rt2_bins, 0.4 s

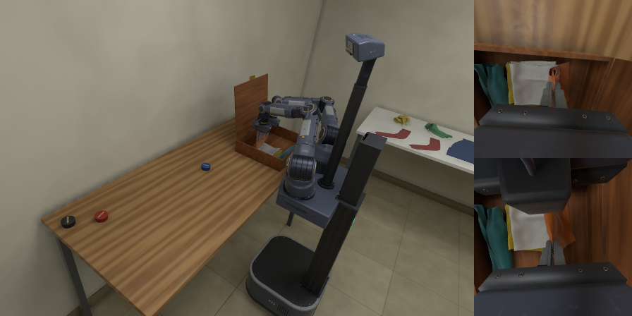R 480 -255 121, 5 26 -96, 100 1 5, 3. L 479 -161 119, 5 -1 -100, 100 0 5, 4. Base. Camera -237 1274 1006, 43 -72 -55, -81 -57 11

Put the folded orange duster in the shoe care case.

0 108 128 112 128 114 127 255 108 128 111 128 114 129 255 128 128 128
